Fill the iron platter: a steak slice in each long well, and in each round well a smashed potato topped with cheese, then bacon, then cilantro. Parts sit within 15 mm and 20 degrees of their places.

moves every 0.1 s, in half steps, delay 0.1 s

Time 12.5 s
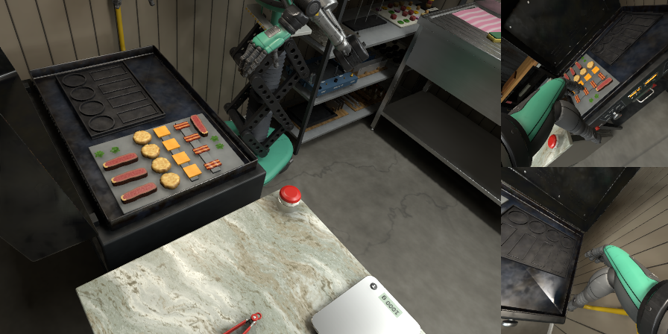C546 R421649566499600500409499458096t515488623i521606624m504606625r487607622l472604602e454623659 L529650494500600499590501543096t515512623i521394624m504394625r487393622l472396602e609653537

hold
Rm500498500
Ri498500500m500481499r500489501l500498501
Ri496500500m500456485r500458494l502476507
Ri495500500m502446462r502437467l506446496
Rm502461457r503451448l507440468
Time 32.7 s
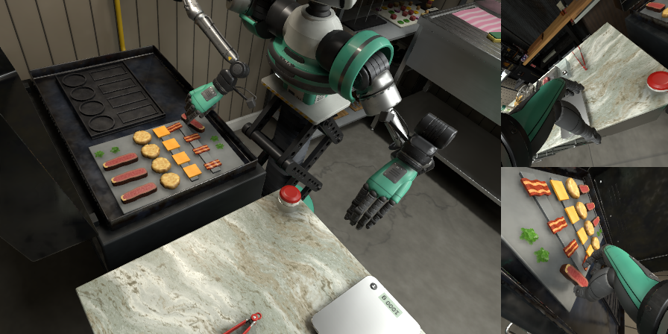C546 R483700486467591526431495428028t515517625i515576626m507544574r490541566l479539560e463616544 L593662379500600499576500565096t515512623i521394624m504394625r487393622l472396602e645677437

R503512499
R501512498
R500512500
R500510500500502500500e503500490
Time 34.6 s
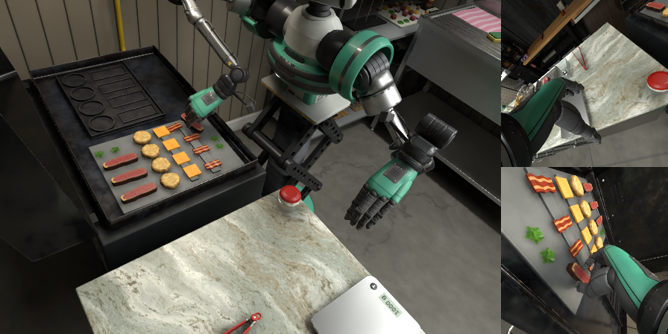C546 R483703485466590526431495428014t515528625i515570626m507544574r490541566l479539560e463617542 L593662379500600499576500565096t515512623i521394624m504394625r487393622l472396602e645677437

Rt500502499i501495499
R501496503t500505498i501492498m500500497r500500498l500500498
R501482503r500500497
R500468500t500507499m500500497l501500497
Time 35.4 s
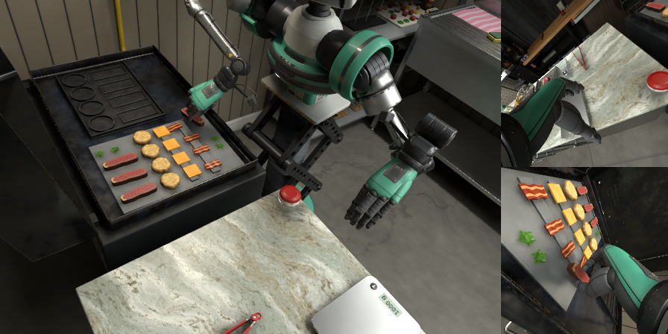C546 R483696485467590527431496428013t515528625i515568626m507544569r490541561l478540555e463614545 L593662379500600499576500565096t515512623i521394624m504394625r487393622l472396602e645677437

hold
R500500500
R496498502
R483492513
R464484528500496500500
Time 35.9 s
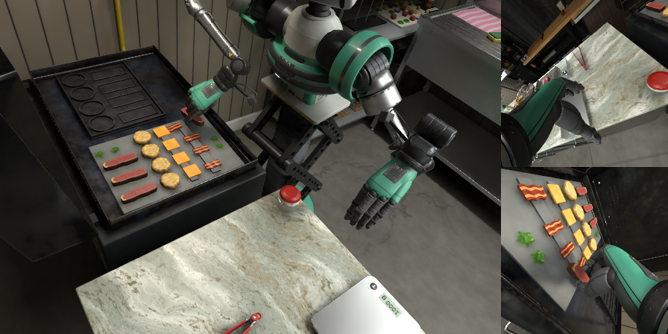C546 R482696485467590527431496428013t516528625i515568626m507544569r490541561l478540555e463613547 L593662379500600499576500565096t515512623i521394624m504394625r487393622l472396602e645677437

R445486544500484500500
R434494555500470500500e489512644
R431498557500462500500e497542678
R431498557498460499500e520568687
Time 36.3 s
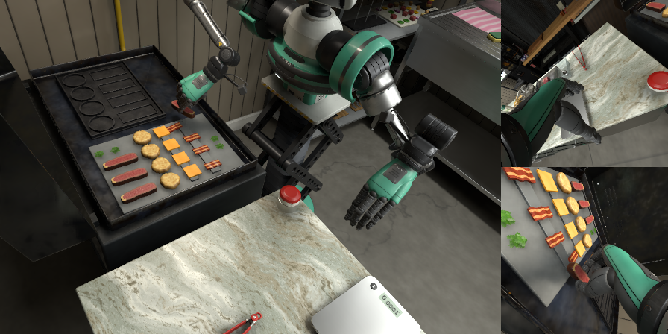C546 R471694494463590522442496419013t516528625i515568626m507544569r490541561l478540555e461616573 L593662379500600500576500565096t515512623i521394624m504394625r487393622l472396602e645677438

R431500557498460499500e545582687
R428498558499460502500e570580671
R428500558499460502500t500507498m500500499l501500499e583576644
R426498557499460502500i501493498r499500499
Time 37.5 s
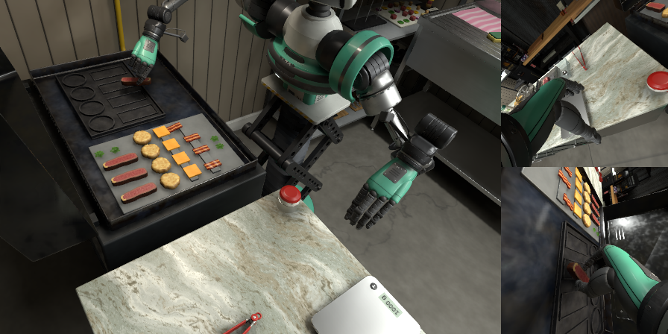C546 R428694527459591489519496402013t516528624i515568626m507544566r490541560l478540554e488639622 L593662379500600499576500565096t515512623i521394624m504394625r487393622l472396602e645677437

R428498553500460500500
R427500555500460500500
R426498557499464502500t499506499r500501499
R423500558501470503500i500494499
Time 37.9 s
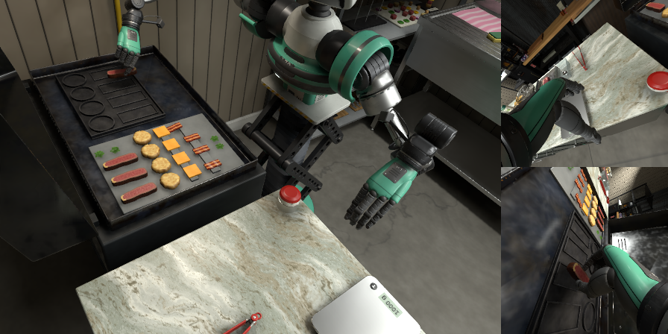C546 R413694538464591478545496411013t516528624i515568626m507544566r490541560l478540554e481636616 L593662379500600499576500565096t515512623i521394624m504394625r487393622l472396602e645677437

R429504552501482503500m499500501r500500501
R441510542l500500501
R466508527t501506499i501494499m500500501
hold
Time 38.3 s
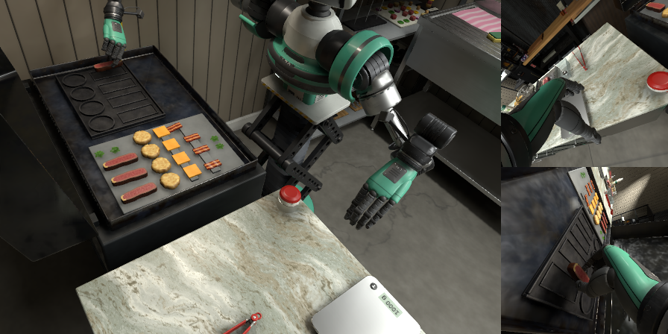C546 R400695548466590474554496416013t515528625i514568626m506544567r490541560l478540554e474634609 L593662379500600499576500565096t515512623i521394624m504394625r487393622l472396602e645677437

hold
hold
R500500500500500500500
hold
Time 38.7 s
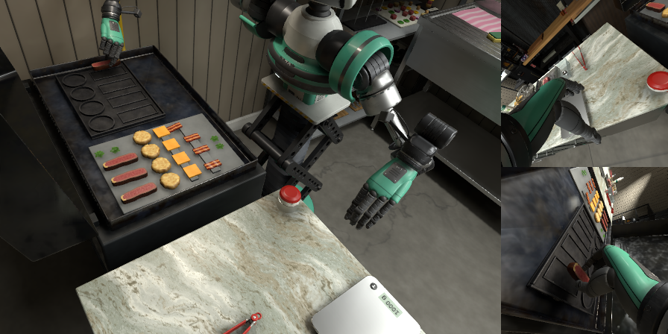C546 R400695548466590474554496416013t515528625i515568626m507544567r490541560l478540555e474634609 L593662379500600499576500565096t515512623i521394624m504394625r487393622l472396602e645677437

hold
hold
R501514505500498500500
R504530509
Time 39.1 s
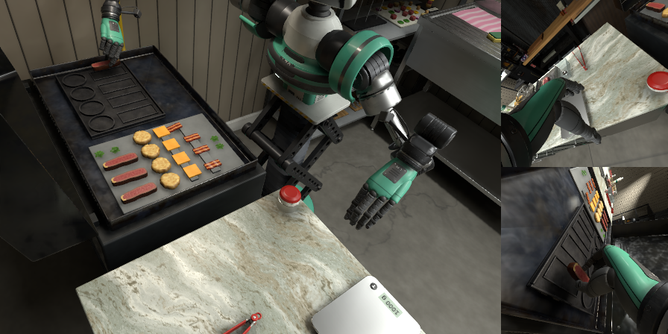C546 R400696548466590474554496416013t515528625i515568626m507544567r490541560l478540555e474634609 L593662379500600499576500565096t515512623i521394624m504394625r487393622l472396602e645677437

R504540509501498498500
R501534503t500504499i501495499
R500522500t500501500i500498500
R500510500t500499500i500501500
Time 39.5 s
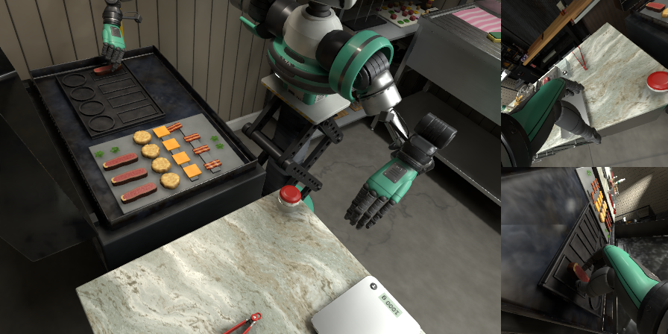C546 R400703549467591474555496417013t515528625i515568626m507544567r490541560l478540555e473634608 L593662379500600499576500565096t515512623i521394624m504394625r487393622l472396602e645677437

Rt500499500i500501500
Rt500498500i500502500
Rt500498500i500502500
Rt500494500i500505500m500500501r500500501l500500501
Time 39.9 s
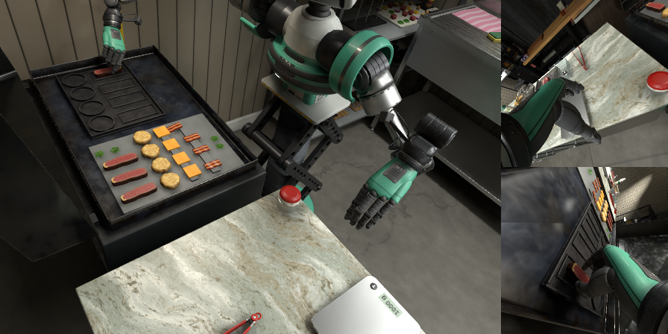C546 R400703549467591474555496417016t515526625i515570626m507544567r490541560l478540555e473634608 L593662379500600499576500565096t515512623i521394624m504394625r487393622l472396602e645677437

Rt500493499i500505499m500499503r500499503l500500502
Ri500503499m500500505r500498503
R500498500t500500499i500498500m500500505r500499503l500500502
R502480492t500497500i500501500r500500502
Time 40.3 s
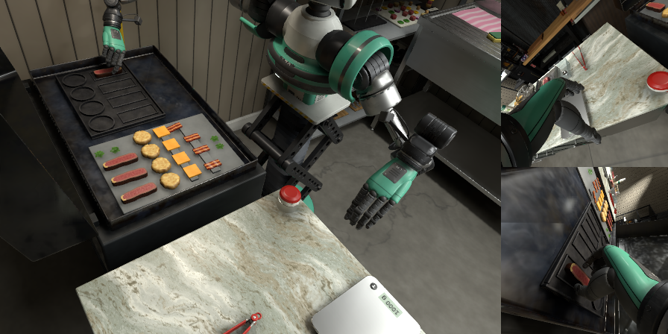C546 R400703549467591474555496417025t515519624i515575625m507543572r490540563l478540557e473634608 L593662379500600499576500565096t515512623i521394624m504394625r487393622l472396602e645677437

R507460479i500502500r500500502l501500501
R517458445l501500501
R527472412502500501500t500499500r500500501
R534488388l500499501
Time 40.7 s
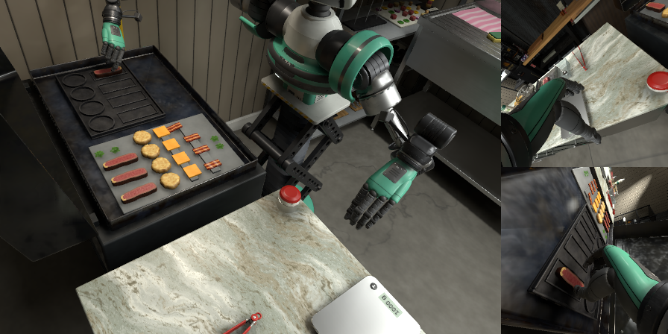C546 R403697542467591474555496417028t515517624i515576626m507543574r490540565l478540558e473634608 L593662379500600499576500565096t515512623i521394624m504394625r487393622l472396602e645677437

R534496384
R534500384500498500500
R534498384l501500501e472484456
R534498384
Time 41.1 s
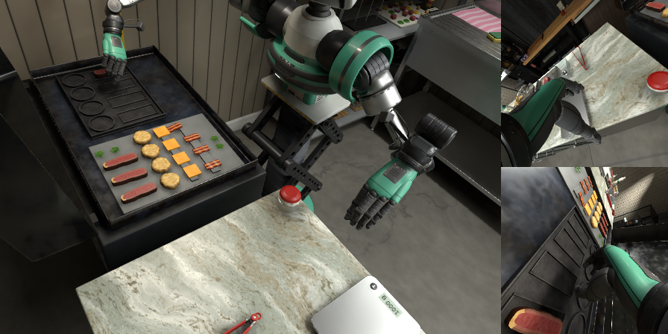C546 R409696519467591475556497417028t515517624i515576626m507543574r490540566l478539559e469632601 L593662379500600499576500565096t515512623i521394624m504394625r487393622l472396602e645677437

R534498384501500503500
R538502386
R536500385e472482431
R536500385500498500500
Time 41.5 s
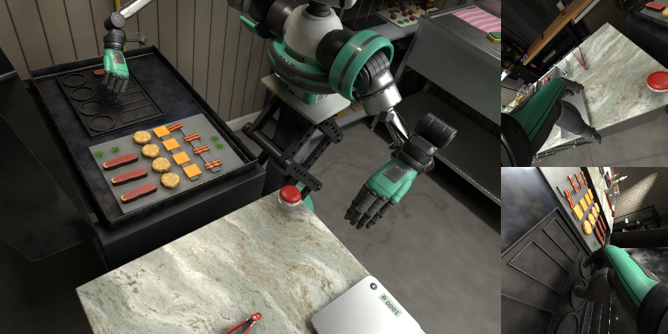C546 R416696496466591475556499417028t515517624i515576626m507543574r490540566l479539560e463629588 L593662379500600499576500565096t515512623i521394624m504394625r487393622l472396602e645677438

R534498384
R536500385502500501500
R534498384e486488404
R533498385e493486404
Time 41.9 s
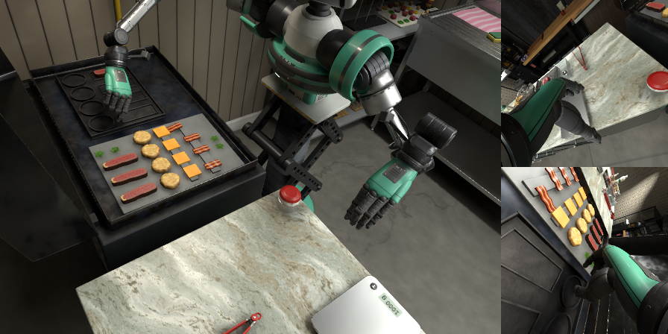C546 R423696473466591476556500417028t515517624i515576626m507543574r490540566l479539560e459626570 L593662379500600499576500565096t515512623i521394624m504394625r487393622l472396602e645677438

R535500386499498502500e499490401
R535500386
R535500386
R531504401
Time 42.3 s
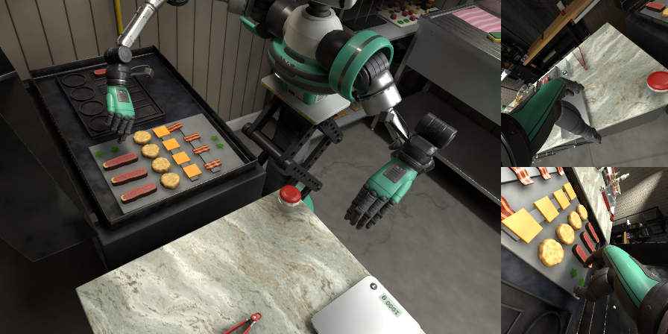C546 R430696449466591476557500418028t515517624i515576626m507543574r490540566l479539560e460626550 L593662379500600499576500565096t515512623i521394624m504394625r487393622l472396602e645677438

R526508418
R514508451
R505504480
hold
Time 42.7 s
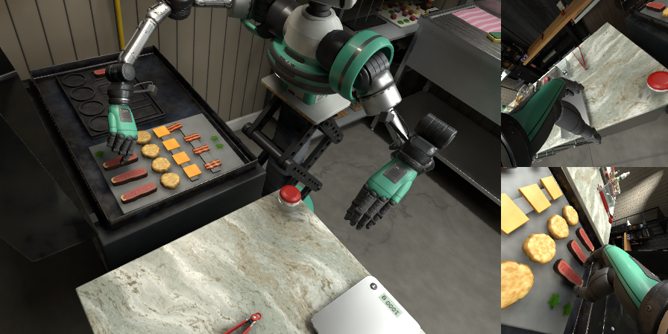C546 R434698435466591476557500418028t515517624i515576626m507543574r490540566l479539560e462629539 L593662379500600500576500565096t515512623i521394624m504394625r487393622l472396602e645677438

hold
hold
hold
hold
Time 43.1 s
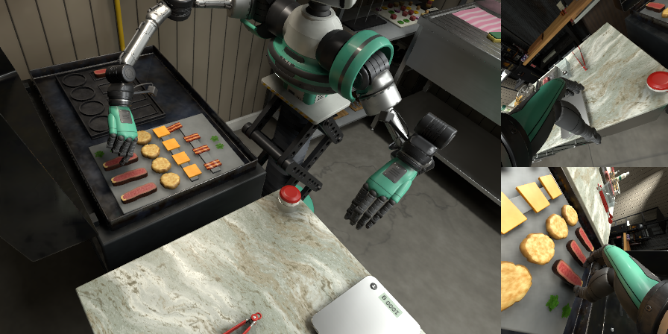C546 R434698435465591476557500418028t515517624i515576626m507543574r490540566l479539560e462629540 L593662379500600499576500565096t515512623i521394624m504394625r487393622l472396602e645677438

R502514508502502501500
R504530514e498500503
R503538511502502501500
R501534505502502501500
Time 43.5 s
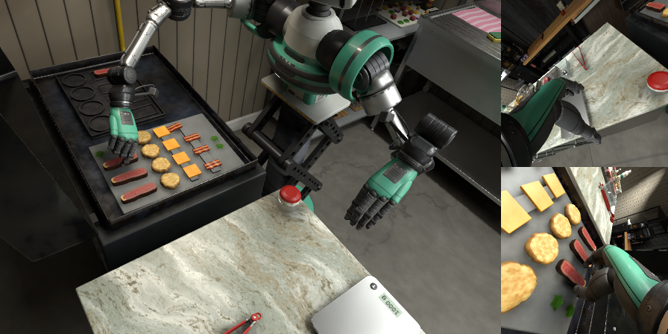C546 R434702437465591477556501417028t515517624i515576626m507543574r490540566l479539560e462629540 L593662379500600499576500565096t515512623i521394624m504394625r487393622l472396602e645677437

R500524500
R500514500
hold
hold
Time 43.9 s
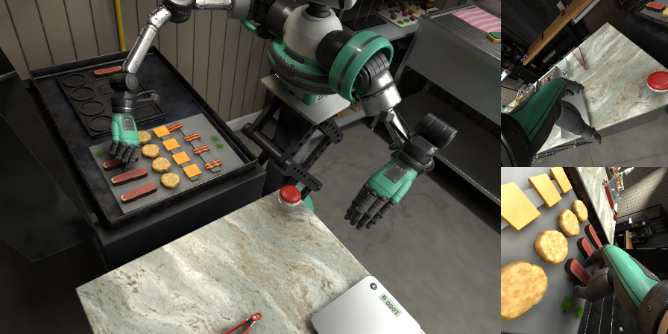C546 R434705437464591477556501417028t515517624i515576625m507543574r490540566l479539560e462631539 L593662379500600499576500565096t515512623i521394624m504394625r487393622l472396602e645677437

hold
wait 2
R500496500t500505500i500495500
R500490500
R500488500i500495500
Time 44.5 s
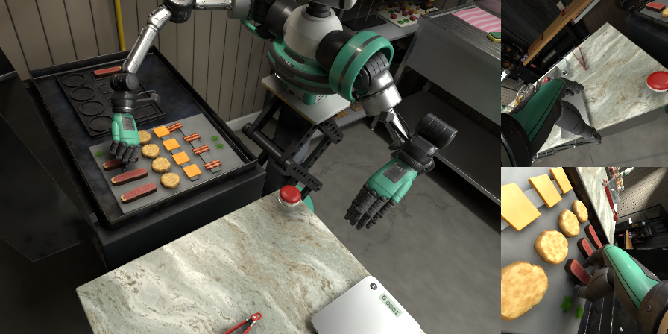C546 R434705437464591478556502417023t515521624i515573625m507543574r490540566l479539560e462630539 L593662379500600499576500565096t515512623i521394624m504394625r487393622l472396602e645677437

Rt500504500i500495500
Ri500495500
Rt500503500i500494500
Rt500504500i501494500
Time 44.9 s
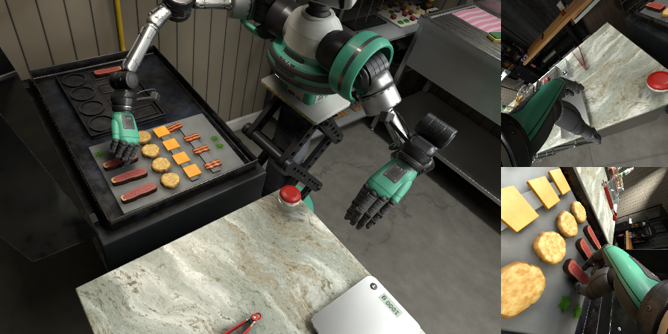C546 R435704437464591478556502417017t515524624i515568626m507543574r490540566l479539560e462630540 L593662379500600499576500565096t515512623i521394624m504394625r487393622l472396602e645677437

Rt500502499i501497499
Rt500505499i501495498m500500498r500501498l500500498
R500488504m500500497r500500497
R498464508t500507499i500495499m500500497r500500497l500500497
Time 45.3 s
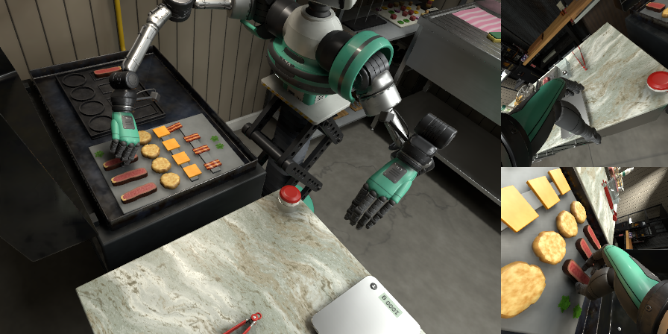C546 R435703437464591478556502417016t515524624i515566625m507544572r490540564l479540558e462629540 L593662379500600499576500565096t515512623i521394624m504394625r487393622l472396602e645677437

R491448532m500500497r500500497
R483454566t501506499m500500497r500500497l500500498e487464566
R476472599i501494499m500500497l500501498e485474595
R471488610500498500500e488488601
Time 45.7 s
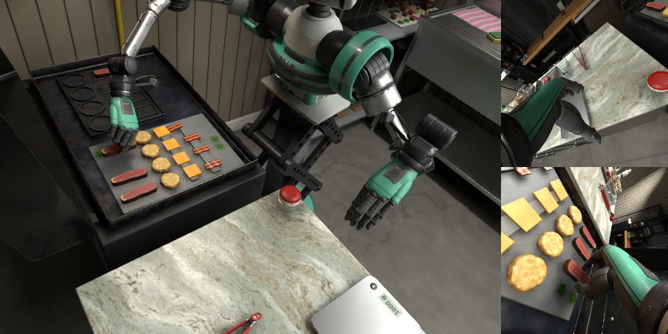C546 R432695448464590477555502417015t515525624i515566625m507544568r490540561l478540555e460623552 L593662379500600500576500565096t515512623i521394624m504394625r487393622l472396602e645677437

R472500613m500500498r500501498l500501498e492504599
R470498609501498498500e500504597
R471498610499498497500e505508595
R472500613e510510591
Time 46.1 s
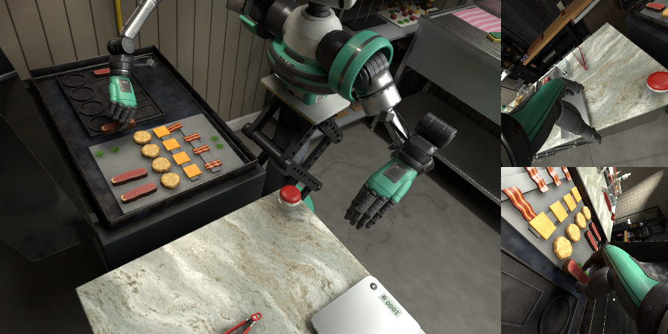C546 R426695470465591477557501418015t515525624i515566625m507544566r490541559l478541553e459624572 L593662379500600499576500565096t515512623i521394624m504394625r487393622l472396602e645677437

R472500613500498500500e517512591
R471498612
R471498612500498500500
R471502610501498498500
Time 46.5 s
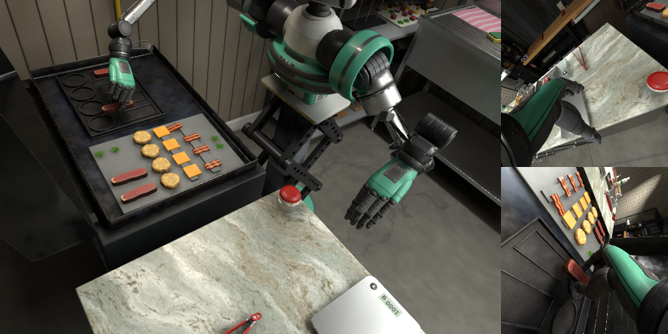C546 R420695493465590476558500418015t515525624i515566625m507544566r490541559l478541553e464627590 L593662379500600500576500565096t515512623i521394624m504394625r487393622l472396602e645677438

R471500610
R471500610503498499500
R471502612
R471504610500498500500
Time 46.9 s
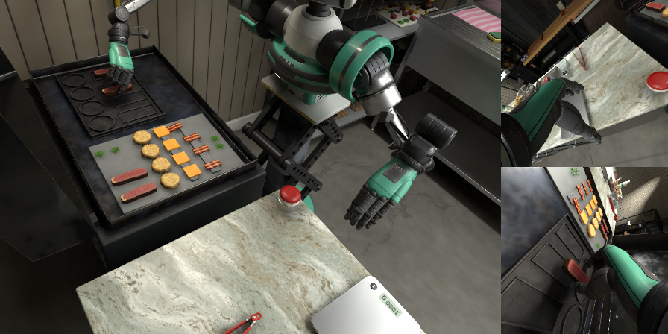C546 R415695515466591476559501419015t516525624i515566625m507544566r490541559l478541553e470631603 L593662379500600500576500565096t515512623i521394624m504394625r487393622l472396602e645677438

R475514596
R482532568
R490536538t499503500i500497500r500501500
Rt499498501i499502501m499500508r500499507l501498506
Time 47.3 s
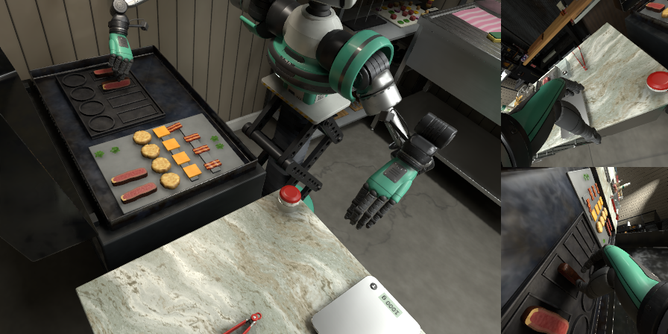C546 R411700530466591475559500420007t516530623i516561624m507544566r490541559l478541553e474634608 L593662379500600499576500565096t515512623i521394624m504394625r487393622l472396602e645677438

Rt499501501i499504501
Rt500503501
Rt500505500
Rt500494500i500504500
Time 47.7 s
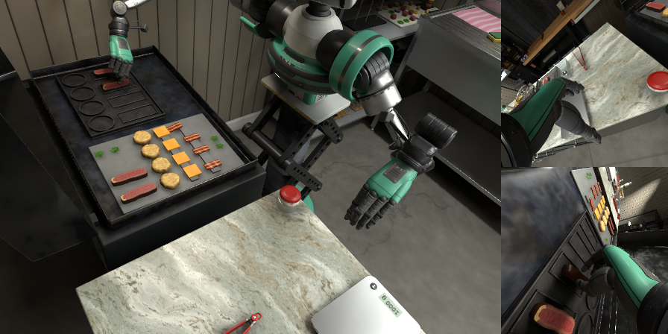C546 R411700530466591475559500419007t515532625i515565626m506543574r490540566l479539559e474634608 L593662379500600499576500565096t515512623i521394624m504394625r487393622l472396602e645677438

R500500500t500487500i500509500
Rt500486500i500511500
hold
hold
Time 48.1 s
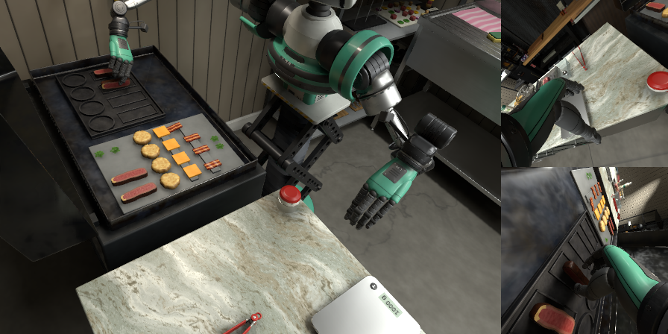C546 R411700530466591475559500419026t515519624i515576626m506544574r490540566l479539559e474634608 L593662379500600499576500565096t515512623i521394624m504394625r487393622l472396602e645677438

hold
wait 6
R498506496t500506500i500495500
R493510492500502500500
R495512493t500505500i500495500
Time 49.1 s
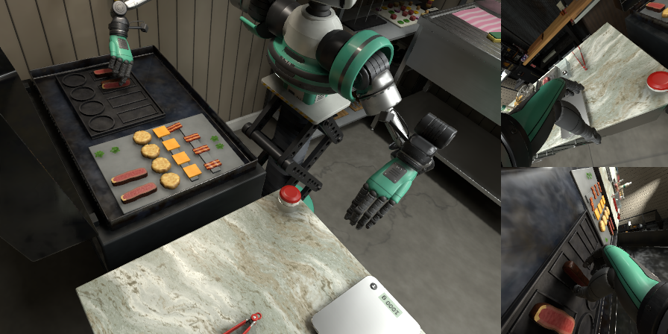C546 R411701530466591475559500419023t515521624i515574626m506544574r490540566l479539559e473634607 L593662379500600499576500565096t515512623i521394624m504394625r487393622l472396602e645677438

R499508495
Rt500505499i500494499m500500498r500501498l500501498
R500500500t500501500i500498500m500500501r500501500l500500501
Rt500505499i500494499m500500499r500500499l500500499
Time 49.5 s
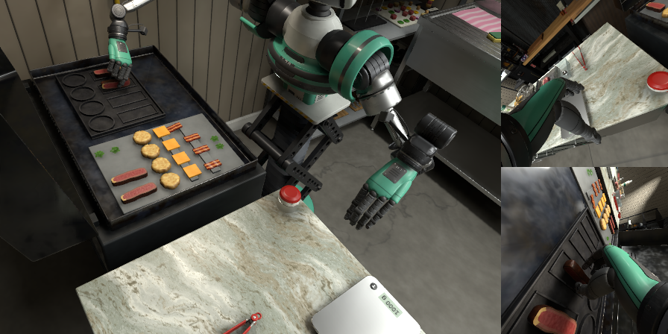C546 R410703529466591476558500419016t515526624i515569625m506543573r490541565l479539558e472634607 L593662379500600499576500565096t515512623i521394624m504394625r487393622l472396602e645677438

Rt500503500i500497500m500500501r500499501l500500501
Ri500496500
Rt500502501i500497501r500500501
Rt500503500i500496500
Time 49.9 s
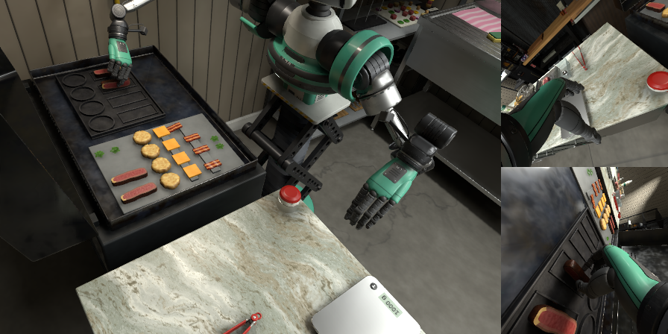C546 R410703529466591476558500419011t515529624i516565625m506543574r490540566l479539559e472634607 L593662379500600499576500565096t515512623i521394624m504394625r487393622l472396602e645677438

Rt500504500i500495500
Rt499504500i500494500
Rt499504500i500495500
Rt500501499i500497499
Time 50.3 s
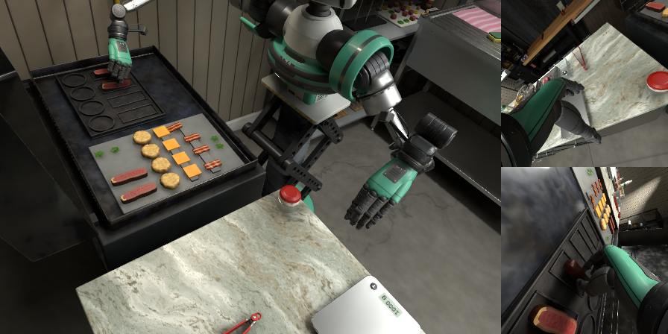C546 R410703529466591476558500419005t515532625i516560626m506543574r490540566l479539560e472634607 L593662379500600499576500565096t515512623i521394624m504394625r487393622l472396602e645677438

Rt501505498i501494497m500500498r500500498l500500498
Ri501495498m500500497r500500497
Rt501507499i501495499m500500497r500500497l501500497
Rm500500497r500500497
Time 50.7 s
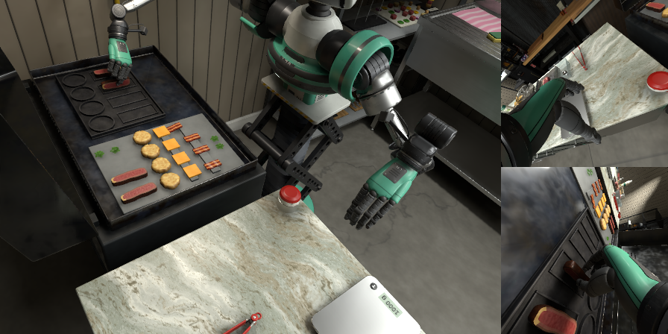C546 R410703529466591476558500419004t515532624i516559625m506544572r490540564l478539558e472634607 L593662379500600499576500565096t515512623i521394624m504394625r487393622l472396602e645677438

Rm500500497r500500497l501501498
Rm500500497l500500498
hold
Rm500500498r500501498l500501498
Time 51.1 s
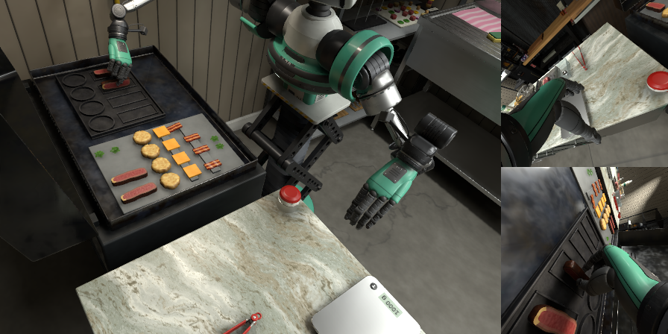C546 R410703529466591476558500419004t515533624i516559626m506544567r490540560l479540554e472634607 L593662379500600499576500565096t515512623i521394624m504394625r487393622l472396602e645677438

hold
R500500500502500501500
R500496500508500507500
R503492499515500511500
R505492499522500515500
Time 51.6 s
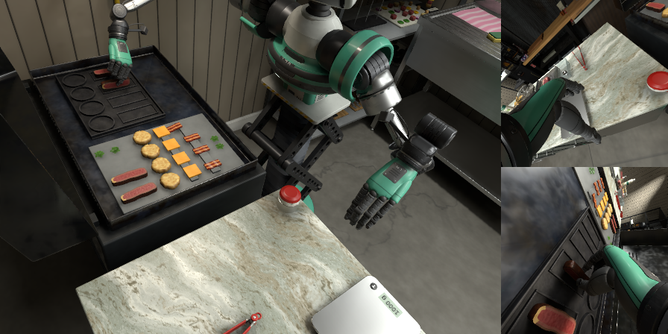C546 R410702529462590480558507419004t515533624i516559626m506544567r490541559l479541553e473633607 L593662379500600499576500565096t515512623i521394624m504394625r487393622l472396602e645677438

R505496499525500517500
R503498499526500519500
R504500500528500520500
R504500500528500520500
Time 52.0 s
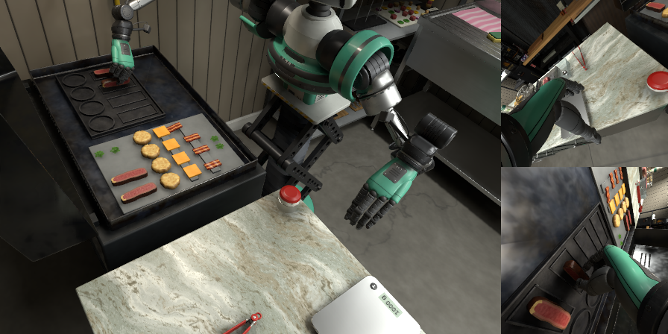C546 R410702530451587496556528422004t515533624i516559626m506544567r490541559l479541553e473633607 L593662379500600499576500565096t515512623i521394624m504394625r487393622l472396602e645677438

R504500500529500519500
R503502502529500519500
R503502502528500520500
R503502502528500520500
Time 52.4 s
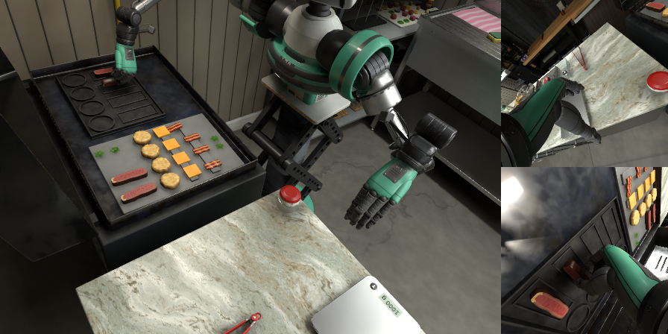C546 R411702531440579512551550430004t515533624i516559626m506544567r490541559l479541553e472632606 L593662379500600499576500565096t515512623i521394624m504394625r487393622l472396602e645677438

R503502499524500518500
R503504499516500512500
R502506501
R499506502
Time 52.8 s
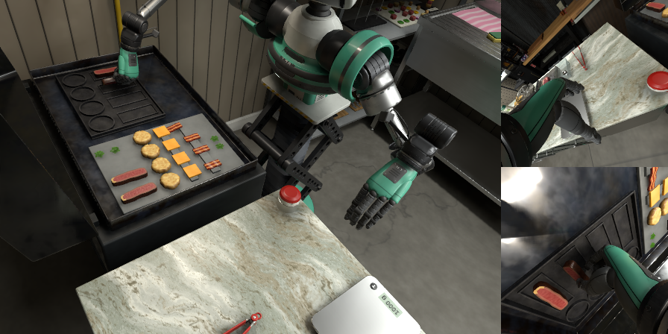C546 R411702531433571521546562436004t515533624i516559626m506544567r490541559l479541553e470631603 L593662379500600499576500565096t515512623i521394624m504394625r487393622l472396602e645677438

R499504502
R500502500
hold
hold
hold
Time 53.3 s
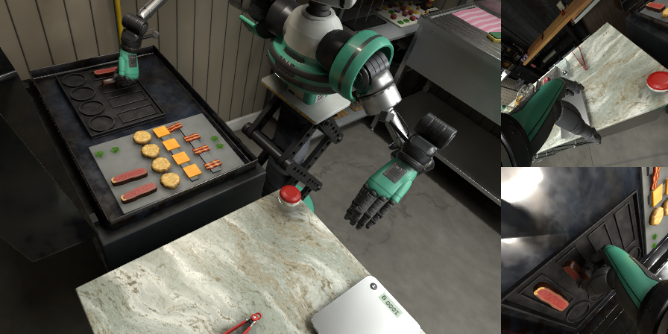C546 R410703531433571521546562436004t515533624i516559626m506544567r490541559l479541553e470631603 L593662379500600499576500565096t515512623i521394624m504394625r487393622l472396602e645677438

R498498503t501503499i500497499
R497496505t499500500i500499500
Rt500499500i500501500
hold
R502496497t500499500i500501500
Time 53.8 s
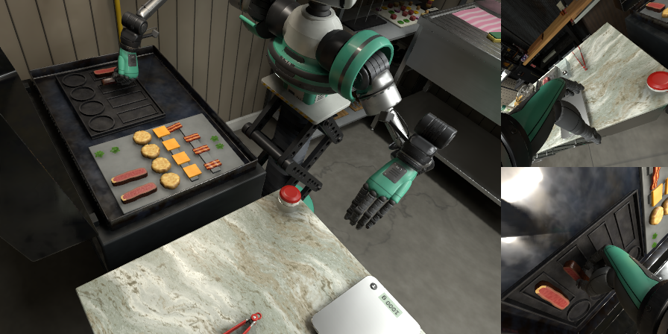C546 R410702532433571521546562436006t515531625i516561626m506544567r490541559l479541553e470631604 L593662379500600499576500565096t515512623i521394624m504394625r487393622l472396602e645677438

R505494496t500501500i500499500
R507494492t500495500i499506500m500500501r500500501l500500501
R507494492t500498500i499503499m500500502r500500502
R506492490t500494500i499508499m500499503r500499504l500498502
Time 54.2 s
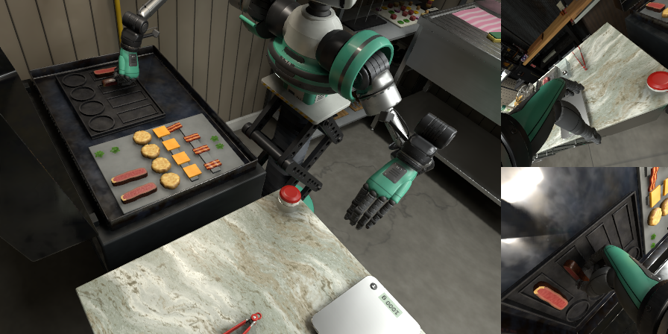C546 R411701531433571521546562436011t515528625i515564626m506544568r491541560l479541554e470631603 L593662379500600499576500565096t515512623i521394624m504394625r487393622l472396602e645677438

R506492490t500499500i500501500m500499504r500499504l500498503
R509492489t500495500i500505500r500500504l500499504
R509490489t500498500i500501500m500500502r500500502
R508482491492500493500t500494500i500505500m500500502r499500502
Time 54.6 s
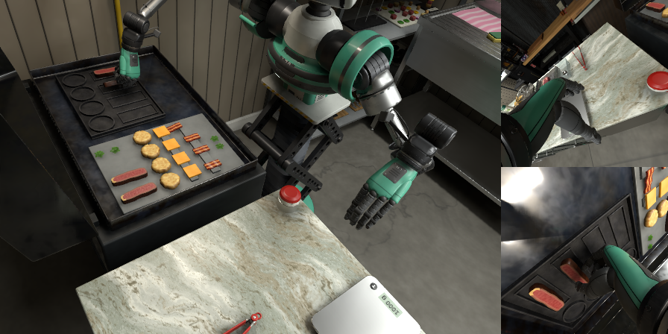C546 R413700528433571521546562436017t515524625i515569625m506543572r491540565l478539558e470631602 L593662379500600499576500565096t515512623i521394624m504394625r487393622l472396602e645677438

R504474493482500487500t500499500i500501500m500500502l500500501
R501470498474500481500t500495500i500505500m500501502r500500501
R499474502474500481500t500499500i500501500
R499484502482500487500t500495500i500504500
